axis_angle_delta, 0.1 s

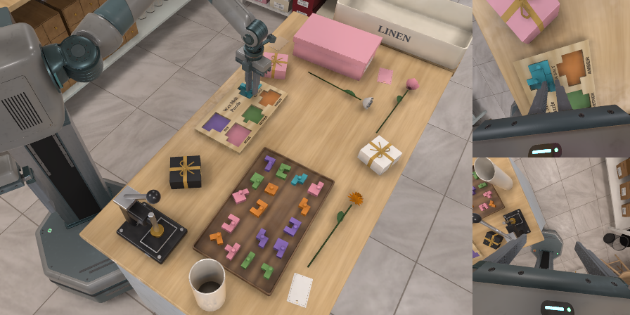R 520 2 401, 0 0 -100, 0 -100 0, 128. L 102 783 41, 0 0 -100, 93 38 0, 20. Base. Camera 1048 244 1142, -51 25 -82, 45 89 0

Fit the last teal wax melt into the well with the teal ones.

right position: 0.0 0.0 0.0; rotation: 0.77 -0.63 0.14 0.1
left position: 2.1 -0.2 3.4; rotation: -0.01 0.01 -1.00 4.0; gripper: 2.4
base: 0.0 0.0 0.0
